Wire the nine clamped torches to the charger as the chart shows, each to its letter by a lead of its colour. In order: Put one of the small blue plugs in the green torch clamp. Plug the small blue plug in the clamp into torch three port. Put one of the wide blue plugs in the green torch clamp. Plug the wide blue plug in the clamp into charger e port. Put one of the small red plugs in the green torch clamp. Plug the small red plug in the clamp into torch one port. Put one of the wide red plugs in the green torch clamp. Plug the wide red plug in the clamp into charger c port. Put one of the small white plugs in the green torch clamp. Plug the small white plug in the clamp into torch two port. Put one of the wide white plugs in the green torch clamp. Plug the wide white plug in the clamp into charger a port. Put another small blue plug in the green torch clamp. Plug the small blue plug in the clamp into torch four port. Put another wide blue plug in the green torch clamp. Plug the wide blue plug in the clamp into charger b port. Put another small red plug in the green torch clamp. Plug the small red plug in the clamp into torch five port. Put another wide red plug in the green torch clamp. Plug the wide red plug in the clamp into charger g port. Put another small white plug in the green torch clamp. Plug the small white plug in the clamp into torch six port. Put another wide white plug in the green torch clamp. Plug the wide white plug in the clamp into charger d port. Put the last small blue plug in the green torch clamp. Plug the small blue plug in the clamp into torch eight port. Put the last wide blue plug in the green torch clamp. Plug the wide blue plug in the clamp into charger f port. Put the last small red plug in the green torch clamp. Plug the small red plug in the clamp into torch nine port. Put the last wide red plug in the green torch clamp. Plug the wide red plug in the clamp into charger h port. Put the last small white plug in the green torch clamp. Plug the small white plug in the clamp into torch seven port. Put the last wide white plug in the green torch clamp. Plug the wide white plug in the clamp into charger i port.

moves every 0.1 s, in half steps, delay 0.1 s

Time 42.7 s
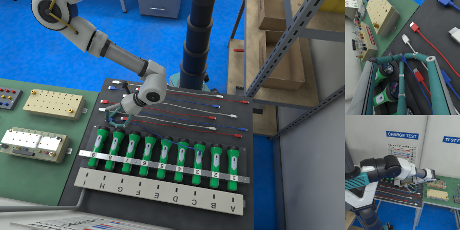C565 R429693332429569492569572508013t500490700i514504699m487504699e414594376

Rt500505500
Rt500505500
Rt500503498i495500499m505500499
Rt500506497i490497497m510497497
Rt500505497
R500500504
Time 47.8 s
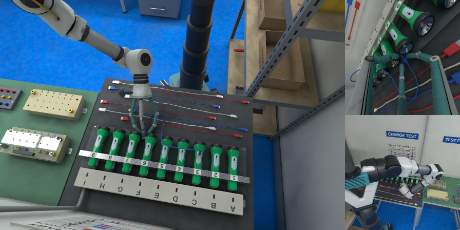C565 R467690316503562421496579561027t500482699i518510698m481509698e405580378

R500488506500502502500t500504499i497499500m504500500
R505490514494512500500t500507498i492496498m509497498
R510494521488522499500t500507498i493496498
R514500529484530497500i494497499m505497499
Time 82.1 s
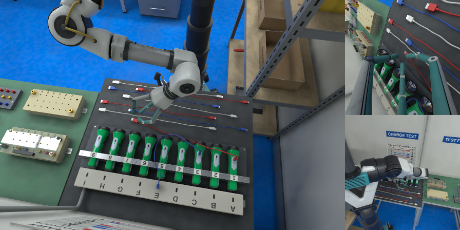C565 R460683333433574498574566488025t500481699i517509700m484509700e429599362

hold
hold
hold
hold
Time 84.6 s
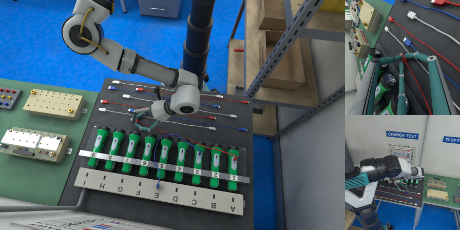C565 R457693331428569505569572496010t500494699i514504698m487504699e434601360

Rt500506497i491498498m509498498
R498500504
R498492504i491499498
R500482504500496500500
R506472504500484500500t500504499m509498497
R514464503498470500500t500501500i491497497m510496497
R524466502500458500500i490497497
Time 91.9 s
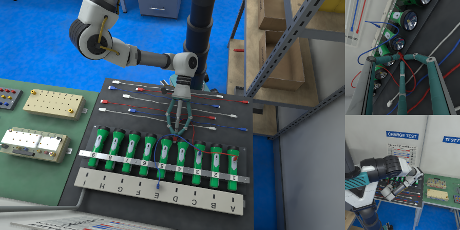C565 R500693316487553416509585552013t500486700i511506699m489506699e438604359

Rt500505500i496498500m504498500
Rt500500499i495498500m505498500
Rt500500499i495497500m505497500
Rt500504499i497499499m502499499
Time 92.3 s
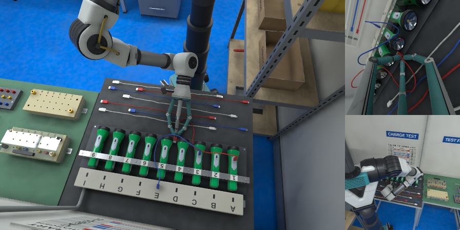C565 R500693316487553416509585552006t500489700i508504700m493504700e438604359

Rt500509498i493496496m507496496
Rt500513496i488493494m512493494
Rt500513496i486492494m513493494
Rt500511496i489493495m511494495
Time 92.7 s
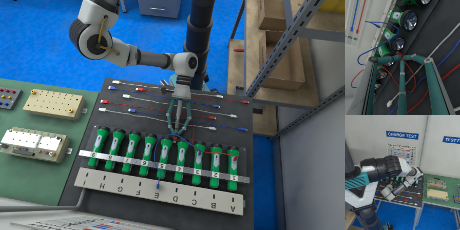C565 R500693316487553416509585552004t500490700i507504700m494503699e438604359

R503494508t500511496i488493494m512493494
R503486514t500512496i487492494m513493494
R503480520
R504474524t500508498i491494496m509495496
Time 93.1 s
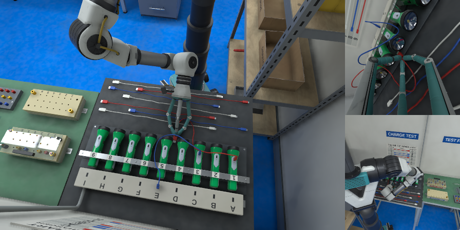C565 R501692317487553416509585553003t500491699i506504699m494503699e438604359

R504472526
R506470526
R505476520500500500500
hold
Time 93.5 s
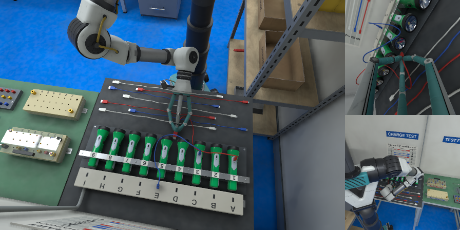C565 R501688320487553416509585553000t500494699i505505699m494502699e437604359

hold
R500496504
hold
hold
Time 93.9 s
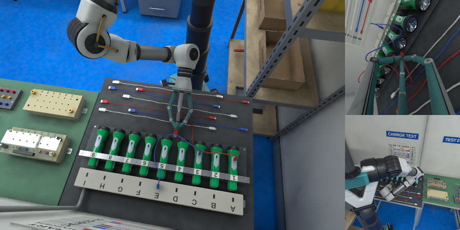C565 R501687321487554417509584553000t500494699i505505699m495502699e437604359

hold
R508470529504510494500
R516442553509518485500
R523414560512528477500
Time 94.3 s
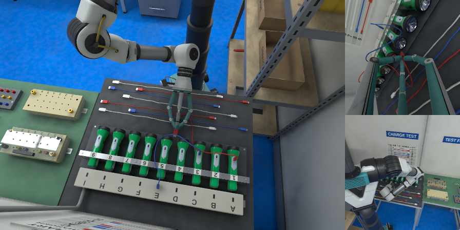C565 R501686322486554417509584553001t500493699i506506699m495503699e436604359

R526402546514532475500
R525400518516536473500e495486490
R526404494518538471500
R526414468518538471500
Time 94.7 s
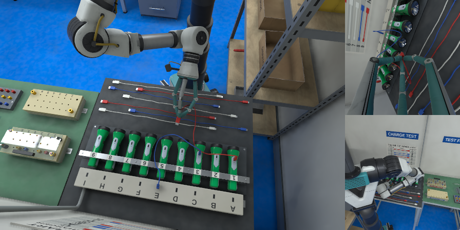C565 R505674330482562424529578556001t500493699i506506699m495503699e436604360

R524426448518538469500
R525438430516538469500
R524448418516538469500
R525454408516538469500
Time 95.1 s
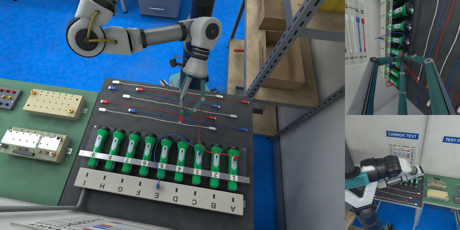C565 R508662324478572435552565555001t500493699i506506699m495503699e436600357

R523458404518538469500
R521460402518538469500
R519464400518538469500
R518470396518538469500
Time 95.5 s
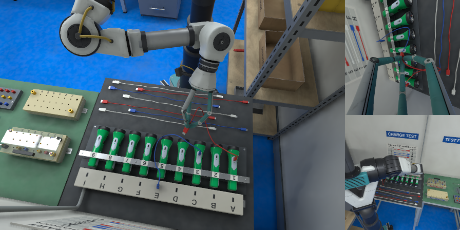C565 R512656308479583448575548546001t500493699i506506699m495503699e437595351

R516478393518538469500
R516486389518540467500
R514492387518540467500e516480475
R511496385518538467500t500507497i490492495m510495496
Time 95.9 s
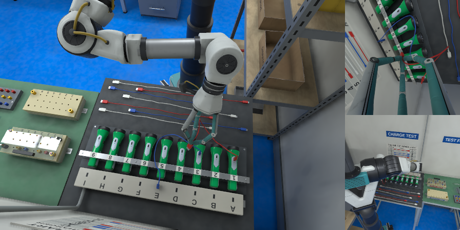C565 R514654294482590459588533534001t500493699i506506699m495503699e439593348

R509498385518538467500t500508497i488491495m511494495
R508502389516538469500t500509497i488490494m512493495
R506510395516538469500
R505520407516538469500
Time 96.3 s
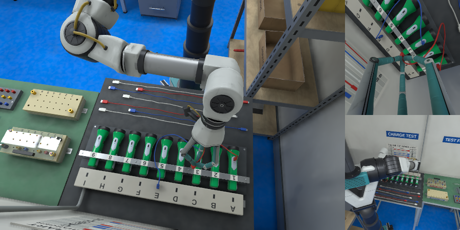C565 R516655276491595471598514517000t500493698i506506699m496502699e444591344

R502532420516538467500
R499542434516538469500
R498550446516538469500
R495560460516536471500
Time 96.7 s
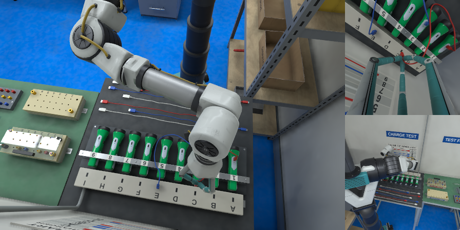C565 R517659263503598481600496496000t500493699i506505699m496502699e450592341

R494562470514534471500t500506498i491493496m507496497
R495546482510524479500
hold
R498508500502506496500
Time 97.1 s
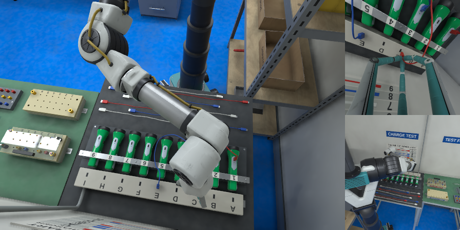C565 R517669257516598488595482476000t500493699i506505699m496502699e454595342

hold
hold
hold
R498504504498504496500
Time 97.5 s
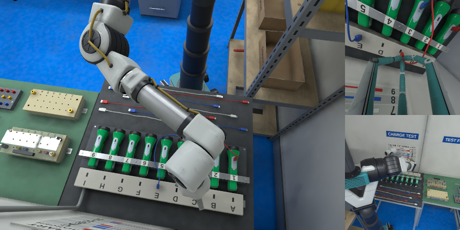C565 R517670257517598488595481475000t500493699i506505699m496502699e453595342

R496510506498508494500
hold
R496504504500506496500
hold
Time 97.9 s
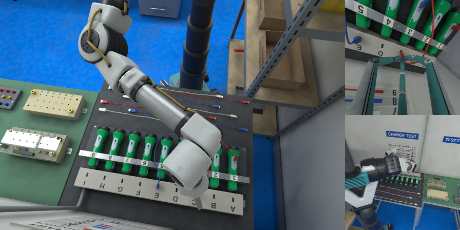C565 R516672257518597487594479472000t500493699i506505699m496502699e452596343

hold
hold
R500500504
R500502504
R500506504
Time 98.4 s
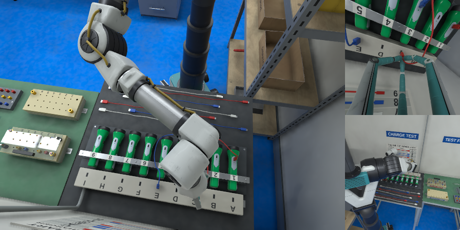C565 R516672257519597487593478471000t500493699i506505699m496502699e452596344

R500508504500500502500
R502510504502500506500
R502510504505500510500
R504512504507500512500
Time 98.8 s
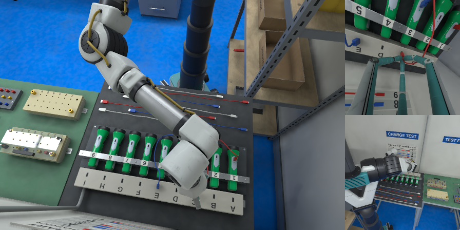C565 R516673257518597487593479471000t500493699i506506699m496502699e452596344

R504514504509500513500t500507498i489491495m510495496
R502518506t500508497i488491494m511494495
R500520506t500509497i488490494
R499524508
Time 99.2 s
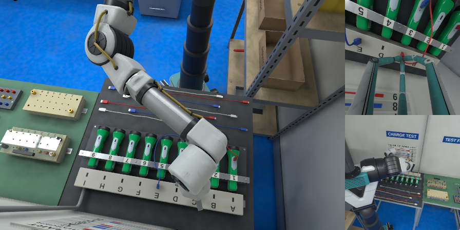C565 R516674257513599491594485470000t500493698i506506699m496502698e457596341

R499526508
hold
hold
hold
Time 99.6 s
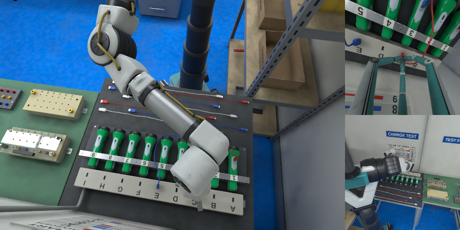C565 R516676257512599491594486470000t500494698i505507699m496503697e458596341

R500506506
R500498502t500507498i490490495m510494497
R502496502t500503499i494493497m505496499
Rt500497500i502497499m497501501
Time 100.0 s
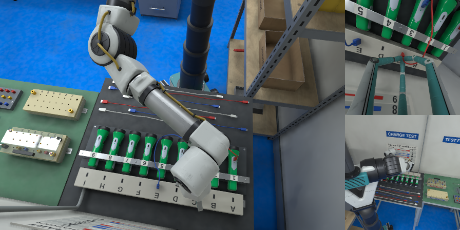C565 R516675257512599491594486470000t500494698i505507699m496503698e459596341

Rt500493501i507501500m492505501
R500498504t500493501i508501501m491506502
Ri507502501m493504501
R500492504t500497500
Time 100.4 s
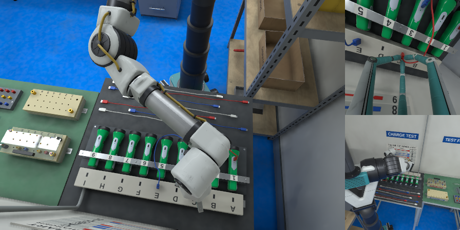C565 R516676257512599492594487470012t500487699i511507699m490506699e459596341

R496468506496500498500t500498500i503502500m498501500
R495440512492500497500t500498500m498501500
R492414521485502491500
R493406535483504485500
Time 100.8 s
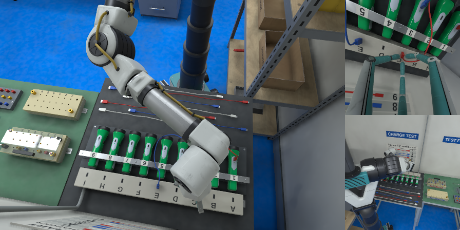C565 R516671257512599489594485470021t500483699i515509700m485508699e453595342

R498418554487510481500
R506436576492516477500e407492549
R517464599504524472500e416500554
R525484614512530469500
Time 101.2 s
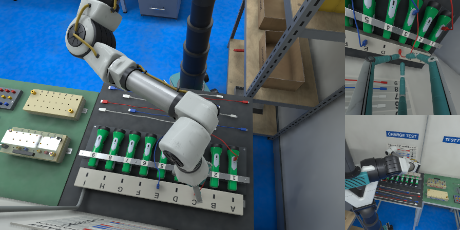C565 R516660263520596482591475468022t500483699i515509700m485509699e443594347

R531502626520532466500
R534508632524534466500
R534514634526534466500i499500500
R536518634526534466500
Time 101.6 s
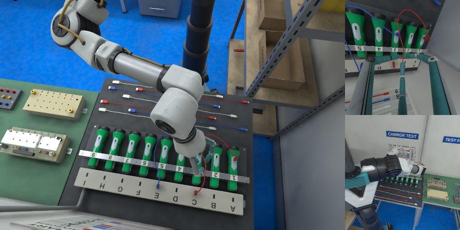C565 R521658281533593484579463451022t500483699i515509700m485509699e431596357

R534524628526534466500
R531532622524534466500
R528544612524534466500
R526554604524534466500
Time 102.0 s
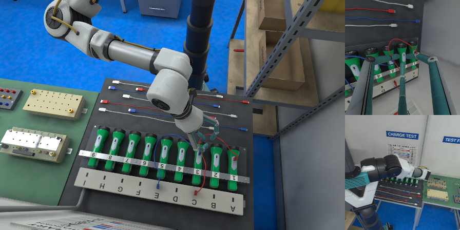C565 R527662301547588488561458432021t500483699i515509700m485509699e422598368

R525562596524532466500
R523568589524532466500
R522572577522530468500
R519576563520528472500
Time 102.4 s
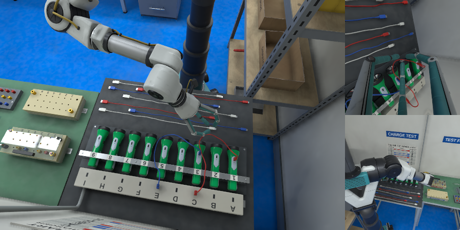C565 R532670316560579489540459418021t500483699i515509700m485509699e417603382

R519582545516524477500
R516582527513520481500
R511562515
hold
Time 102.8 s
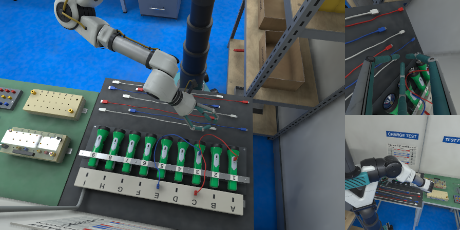C565 R535682324569571488522463410021t500483699i515509700m485509699e419609392

hold
hold
hold
R502498502
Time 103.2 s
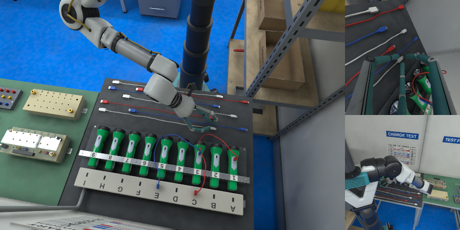C565 R536687325571570487519464409021t500483699i515509700m485509699e420611395

R504500500
R510512493
R515524487500498500500
R515528487
R511526491
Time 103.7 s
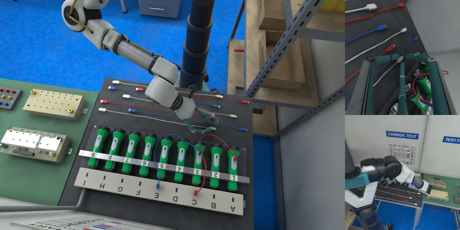C565 R537689324571570487519464409021t500483699i515509700m485509699e421613394

R506522496
R502520500
hold
hold
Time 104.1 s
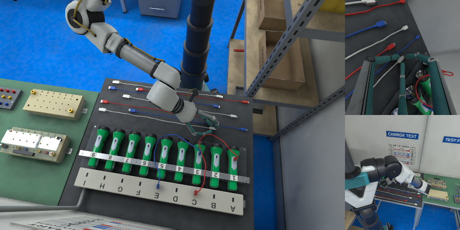C565 R538692323571569488519464409020t500484699i515509700m486509699e424614392

Rt500503501i496497500m503497500
hold
R500508498t500503501i496497500m503497500
Rt500504501i495497500m503497501
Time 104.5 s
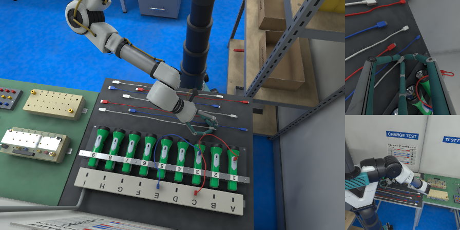C565 R538692323571569488519464409013t500487699i511506700m488508699e424614392

Rt500499500m499500500
Ri495497500
Rt500498500i495497500
Ri499499500m500499500
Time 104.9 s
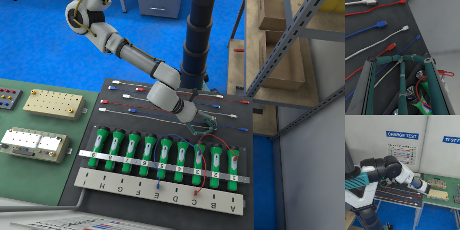C565 R538693323571569488519464409009t500488698i506503700m489508699e424614392

Rt500503499i496497497m506496498
Rt500505498i494496496m509494497
Ri494497497e493492488
Rm506494497e484474469
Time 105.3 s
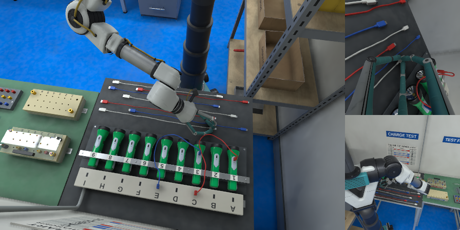C565 R538693323571569488519464409004t500488698i502501698m491507699e424614392

Re476456450
Re475444438
Re477442434
Re481444435
